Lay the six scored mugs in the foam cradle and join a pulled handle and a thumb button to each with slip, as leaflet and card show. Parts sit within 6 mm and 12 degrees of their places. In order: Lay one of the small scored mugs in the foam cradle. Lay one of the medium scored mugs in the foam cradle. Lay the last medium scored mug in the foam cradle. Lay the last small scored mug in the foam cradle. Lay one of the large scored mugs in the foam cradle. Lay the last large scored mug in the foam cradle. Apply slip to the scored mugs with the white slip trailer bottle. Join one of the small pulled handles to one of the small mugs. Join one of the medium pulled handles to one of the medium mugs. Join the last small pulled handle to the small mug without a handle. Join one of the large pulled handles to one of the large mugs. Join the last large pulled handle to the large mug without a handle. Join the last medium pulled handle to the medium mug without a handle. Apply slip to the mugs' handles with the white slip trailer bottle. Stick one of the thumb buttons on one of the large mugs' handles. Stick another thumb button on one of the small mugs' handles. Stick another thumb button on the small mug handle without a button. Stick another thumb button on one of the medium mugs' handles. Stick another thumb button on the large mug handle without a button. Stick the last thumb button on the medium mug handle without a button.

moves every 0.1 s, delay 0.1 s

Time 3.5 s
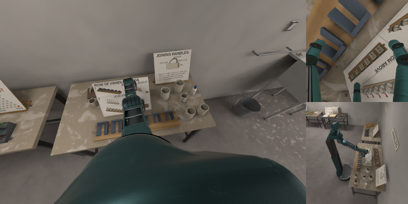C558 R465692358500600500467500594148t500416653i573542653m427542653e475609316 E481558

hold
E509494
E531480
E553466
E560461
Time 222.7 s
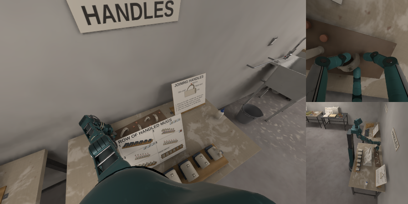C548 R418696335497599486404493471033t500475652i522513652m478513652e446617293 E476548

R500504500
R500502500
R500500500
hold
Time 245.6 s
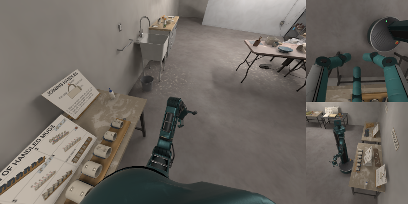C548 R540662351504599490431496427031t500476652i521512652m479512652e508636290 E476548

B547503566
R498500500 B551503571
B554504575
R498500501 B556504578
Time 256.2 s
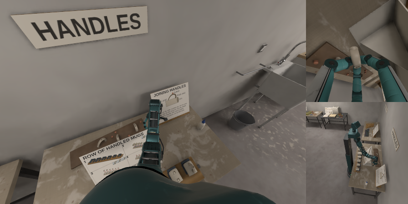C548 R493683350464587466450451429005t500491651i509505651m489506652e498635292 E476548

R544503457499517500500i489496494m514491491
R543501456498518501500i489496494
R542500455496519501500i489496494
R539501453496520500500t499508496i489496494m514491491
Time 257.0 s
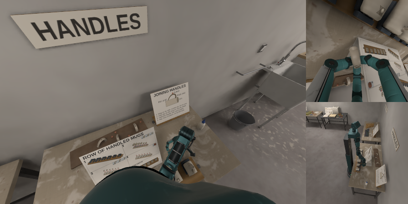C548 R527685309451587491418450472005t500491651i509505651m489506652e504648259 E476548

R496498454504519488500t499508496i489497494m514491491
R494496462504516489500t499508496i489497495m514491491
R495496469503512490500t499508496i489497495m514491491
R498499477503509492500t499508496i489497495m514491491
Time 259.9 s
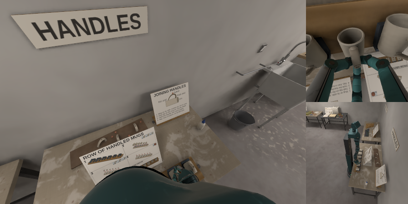C548 R533692281467588535409461512005t500491651i509505651m489506651e477648238 E476548

Rt499507497i490499496m514491491
Rt499507497i490499496m514491492
Rt499507497i490499496m514491492
Rt499507496i490499495m514491491
Rt499506497i490499496m514491491
Rt499506497i490499496m514490491
Rt499506497i490499496m514491491
Rt499506497i490499496m514491491
Rt499506497i490499496m514491491
Rt499506497i490499496m514491491
Rt499506497i490499496m514491491
Rt499506497i490500496m514491491
Rt499506497i490500496m514491491
Rt499506497i490500496m514491491
Rt499506497i490500496m514491491
Rt499506497i490500496m514491491
Rt499506497i490500496m514490491
Rt499506497i490500496m514490491
Rt499506497i490500496m514490491
Rt499506497i490500496m514490491
Rt499506497i490500496m514490491
Rt499506497i490500496m514490491
Rt499506497i490500496m514490491
Rt499506497i489500496m514490491
Rt499506497i489500496m514490491
Rt499506497i489500496m514490491
Rt499506497i489501495m514490491
Rt499506497i489501495m514490491
Rt499506497i489501495m514490491
Rt499506497i489501496m514490491
Rt499506497i489501496m514490491
Rt499506497i489501496m514490491
Rt499506497i489501496m514490491
Rt499506497i489501496m514490491
Rt499506497i489501496m514490491
Rt499506497i489501496m514490491
Rt499506497i489501496m514490491
Rt499506497i489501495m514490491
Rt499506497i489501495m514490491
Rt499506497i489501496m514490491
Rt499506497i489501496m514490491
Rt499506497i489501496m514490491
R500500500500500500500t499506497i489501496m514490491
Rt499506497i489501496m514490491
Rt499506497i489501496m514490491
Rt499506497i489501495m514490491
R500500500t499507497i489501495m514490491
Rt499507497i489501496m514490492
Rt499507497i489501496m514490491
Rt499507497i489501496m514490491
Rt499505498i493500497m510493494
Rt500501499i498500499m503498498
Rt500499500i501500500m499500500
Rt500499500i501501500m499501500
Rt500498500i502501500m499501500
Rt500497500i502501500m498501500
Rt500492500i506503500m494503500
Rt500489500i508505500m491505500
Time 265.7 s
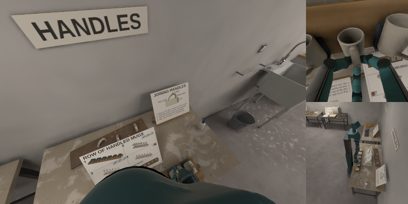C548 R533692281467588535409461512010t500488652i512507652m487507652e477648238 E476548

Rt500488501i507504501m493504501
Rt500489501i505503501m496502501
hold
Rt500493501
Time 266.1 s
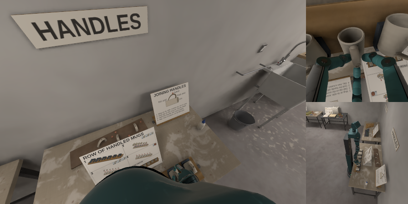C548 R533692281467588535409461512029t500477651i519511652m480512652e477648238 E476548

Rt500496501
R500501500t500502500
R500502500t500504500
R500501500t500504500
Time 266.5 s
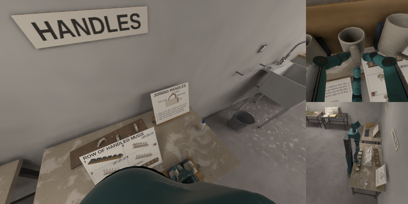C548 R533692281467588535409461512034t500472652i520512652m479512653e477648238 E476548

R500498500t500503500
R499493500t500503500
R500488500
R500483500t500501500
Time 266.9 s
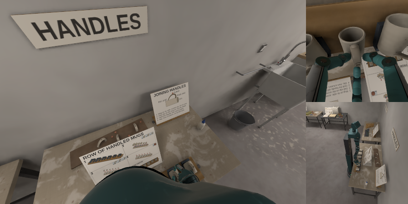C548 R534691281467588535409461512031t500476652i520512652m479512653e477648238 E476548

R501481500t500499500
R501483500
R500487500
R500493501
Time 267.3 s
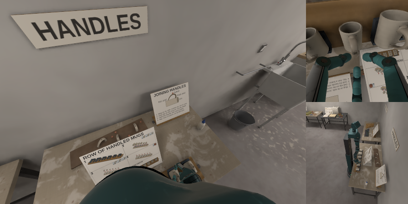C548 R534683281468588535409461512031t500476653i520512652m479512653e479648239 E476548

hold
R500500500
hold
R500499501499499501500t500497500i503502500m497502500
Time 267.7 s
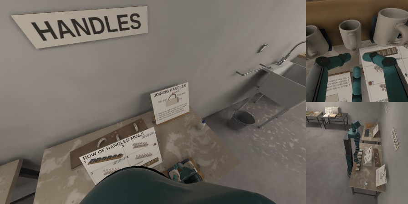C548 R534682281467588535409461512031t500476653i520512652m479512653e480648239 E476548

R499493509498496501500t500496500i504503500m496502500
R499490519497493500500
R496495533495488500500
R491503545492483500500
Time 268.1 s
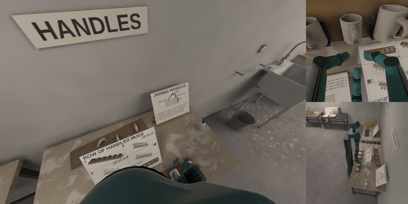C548 R533679287464589529408461506039t500472653i524514652m476514653e485649240 E476548

R485507553490480499500
R479507558490479497500
R475506558491479495500
R473504558491479494500
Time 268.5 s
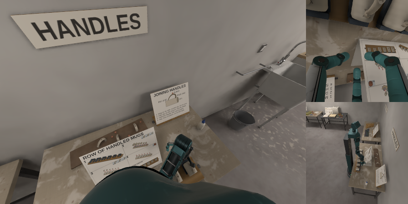C548 R525682310462593503408463484040t500472653i524514652m475514653e498649252 E476548

R473502557490481494500
R473501557490482494500
R472500556491484495500
R469499554492485496500
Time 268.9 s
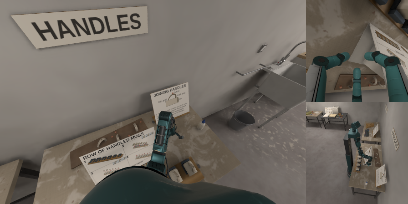C548 R514683334474594478413467463040t500472653i524514652m475514653e501644275 E476548

R463498551493485496500
R457497545493484495500
R451496535494484494500
R448498525496483494500
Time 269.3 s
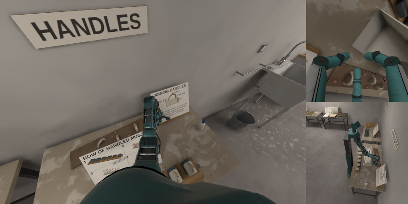C548 R497682355488591462422467447040t500472653i525514652m475514653e494630299 E476548

R450506512500482494500
R457514502503483493500
R468520497505487494500
R478523496505491496500
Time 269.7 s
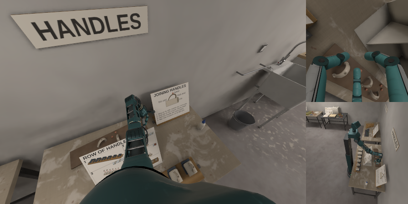C548 R477686359508592461435475428040t500472653i525514652m475514653e479622306 E476548

R487521498503495498500
R493514501502498499500
R497507502
hold
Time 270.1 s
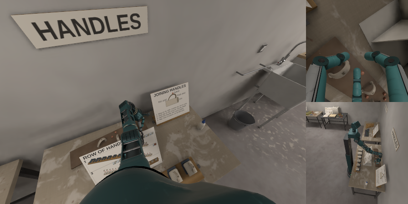C548 R472693359513593465439480423040t500472653i525514652m475514653e474623304 E476548

hold
R500500499
hold
Rt500501500m501500500
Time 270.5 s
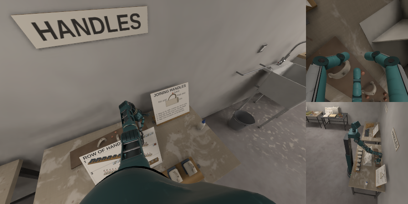C548 R472694359513593465439480423040t500472653i525514652m475514653e474623304 E476548

R496500502501500500500t500503499i497499499m503498499
R490502506503499500500t500506498i493496497m507496497
R487503508505498501500t500502499i498499499m502499499
R487504507506499502500t500503499i496497499m504497499
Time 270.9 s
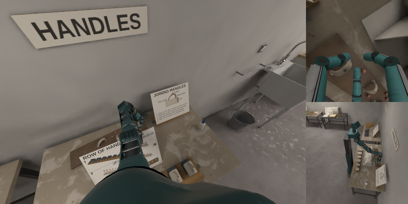C548 R469694361513594468440482422031t500476651i521512651m480512651e473622305 E476548

R488507506505499502500t500497501i503502502m497502502
R490510505504499501500t500498501
R494514504503499501500
R498518502502499501500
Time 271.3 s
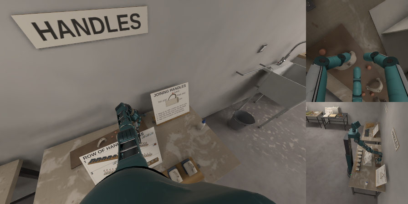C548 R465698364512596475442486420035t500474652i522513652m478513652e471621305 E476548

R500518500502500501500
R500515500502500501500
R500510500
R500505500501500500500
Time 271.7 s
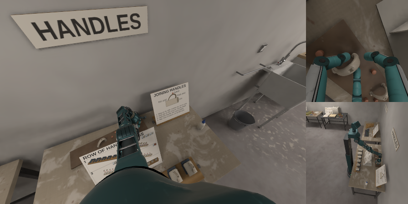C548 R464705364511597477442487419036t500474652i523513652m477513653e470618307 E476548

R500503501
hold
hold
hold
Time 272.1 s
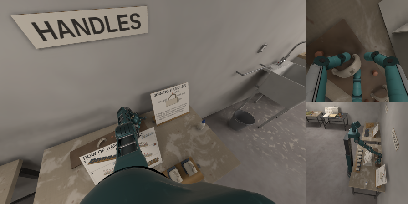C548 R465706364511597478442488419036t500474652i523513652m477513653e469615309 E476548

Rt500503500i497498500m503498500
Rt500504500i496498500m505497500
Rt500504500i496497500
Rt500504500i496497500m505497500
Rt500504500i496497500m505497500
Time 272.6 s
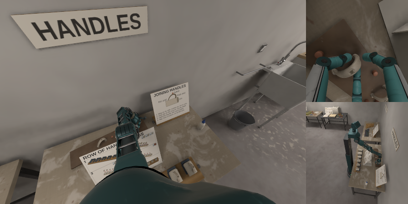C548 R464706364511597478442488419027t500478652i519511653m481511653e469616309 E476548

Rt500504500i495497500m505497500
Rt500504501i495497500m505497500
Rt500504501i495497500m505497500
Rt500505500i495497500m505497500
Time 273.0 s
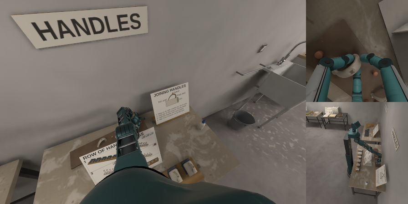C548 R464706364511597478442488419016t500483653i514508653m487508653e469616309 E476548

Rt500506500i495497500m505497500
Rt500503498i497498498m504498498
Rt500505497i492496495m508496495
Rt500508495i488493492m512493492
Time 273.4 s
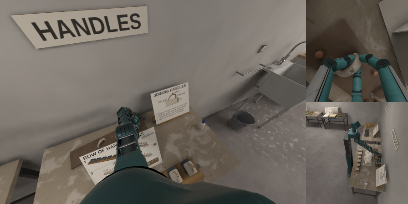C548 R464706364511597478442488419010t500486653i512507653m489506654e469615309 E476548

Ri489494494m510494494
Rt500506497i489494494
Rm509495495
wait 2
R500493501
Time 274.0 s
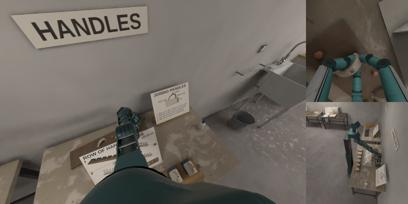C548 R465706364511597478442488419008t500487652i512507653m491505652e469616309 E476548

R498485501499500499500
R491475501
R482464501499501499500
R469459499i488493493m510496494
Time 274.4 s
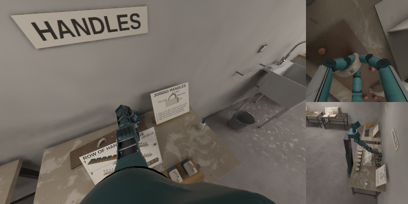C548 R463700364511597477442488419008t500487652i512507653m491505652e469619306 E476548

R457458499500501500500t500507497i486493492m512495493
R452460496500501500500t500508496i485492491m513494492
R451461493500501500500t500507497i486493492m511495494
R451461491501501500500t500505498i489494494m509497495
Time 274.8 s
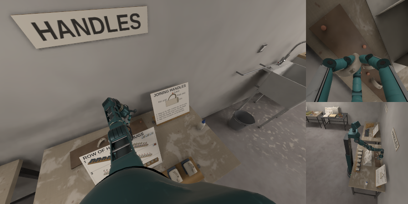C548 R446682364511597477441488420008t500488652i512507652m491505652e460615305 E476548

R452461488502501501500i489494494m509497495
R454462485503501502500i488494493m509497495
R454462483504501502500i487493493m510497495
R455461481505500503500i488494493m510497495
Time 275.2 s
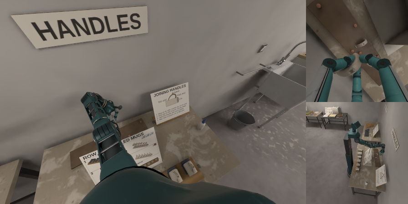C548 R425665359510598481440490421008t500487652i512507652m491505652e449607304 E476548

R457460479506499503500i488494493m510497495
R460461479505499504500i487493493m511497495
R463463480505500504500t500506497i486492492m512496494
R468467482505500503500t500504498i488493493m510498495
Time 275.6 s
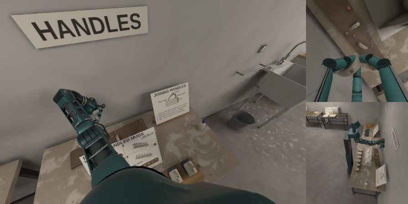C548 R405648350505599489441494420008t500487652i512507652m491505652e439603298 E476548

R472472483504500503500m510498495
R477476486503500503500m510498495
R483482489502500503500i487493493m510498495
R491490494502500502500i487493493m510498495
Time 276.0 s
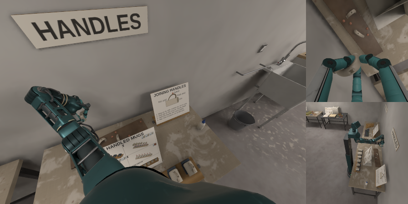C548 R393635343501600496441497420008t500487652i512507652m491505652e431598293 E476548

R498497498i487493493m510498495
Rm510498495
Rm510498495
Rm510498495
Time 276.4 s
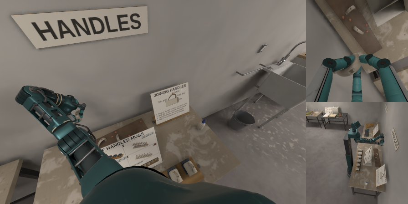C548 R390632341499600498441498420008t500487652i512507652m491505652e430597292 E476548

Rm510498495
Rm510499495 B498500499
Rt501504498i487493492m510499495 B491500498
Rt501504498i487493492m510499495 B482500495
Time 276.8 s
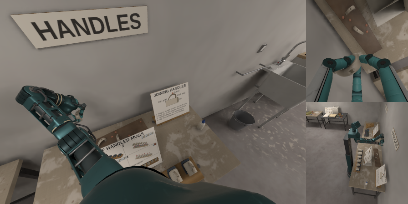C548 R390633341499600498441498420008t500487652i512507652m491505652e430597292 E476548

Rt501504498i486493492m510499495 B473500492
Rt501504498i487493493m510499495 B464500489
Ri487494493m510499495 B455501487
Ri487494493m510499496 B448501485
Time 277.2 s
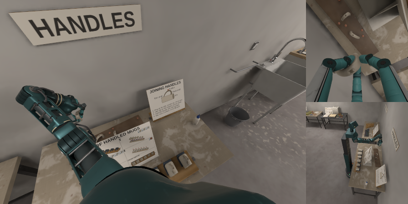C548 R390633341499600498441497419008t500487652i512507652m491505652e429597293 E476548

Rt501504499i487493493m510499496 B443501485
Ri487493493m510499496 B439501483
Rt501504499m510499496 B434501481
Rt501504498i486493492m510499495 B433501481
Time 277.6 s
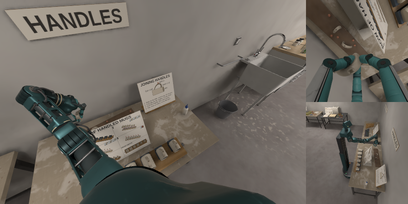C548 R390633341499600498441498420008t500487652i512507652m490505652e428597294 E476548

Rt501504498i486493492m510499495 B432501481
Rt501503498i486493492m510499495 B433501481
Rt501503498i487493492m510499495 B435501481
Rt501504498i486493492m510499495 B439501482
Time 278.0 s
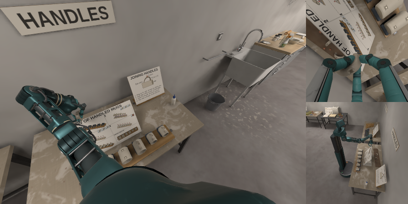C548 R390632342499600498441498419008t500487652i512507652m491505652e428597295 E476548

Rt501504499i487493493m510499496 B442501484
Rt501504499i487494493m510499496 B449501486
Rt501504498i487494493m510499496 B456501488
Rt501504498i486493493m510499496 B463501490
